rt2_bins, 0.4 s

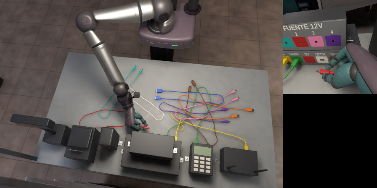R 558 -12 854, 15 70 -70, 99 -16 5, 2, tips 16 33 125, 16 56 126, 7 44 66, -10 40 59, -21 40 53. Base. Camera 834 95 1950, -38 -13 -91, -17 98 -7

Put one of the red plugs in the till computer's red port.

0 128 128 129 128 128 128 254 128 128 128 128 128 128 128 129 126 128 129 127 128 129 127 128 128 128
